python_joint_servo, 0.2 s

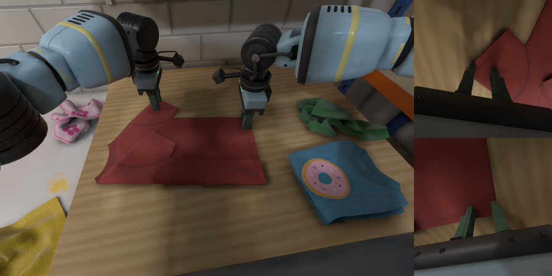R joints 134 33 -110 92 -80 77 -26, 558 -176 854, 0 0 -100, 99 -13 0, 30. L joints 122 3 -95 40 93 -87 -61, 674 80 855, 2 1 -100, -99 15 -1, 28. Torso joints 342. Base. Head -9 52. Camera 209 -11 1236, 61 -9 -78, -15 -99 0
right.servo_j([2.335, 0.572, -1.912, 1.601, -1.394, 1.346, -0.461])
right.gripper.move(0.030)
left.servo_j([2.135, 0.052, -1.662, 0.704, 1.630, -1.518, -1.067])
left.gripper.move(0.028)
torso.move(0.342)
base.move(0.000, 0.000, 0.000)
head.move(-0.150, 0.901)

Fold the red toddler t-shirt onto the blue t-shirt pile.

right.servo_j([2.335, 0.576, -1.914, 1.615, -1.399, 1.342, -0.450])
right.gripper.move(0.020)
left.servo_j([2.131, 0.059, -1.662, 0.719, 1.631, -1.521, -1.060])
left.gripper.move(0.020)
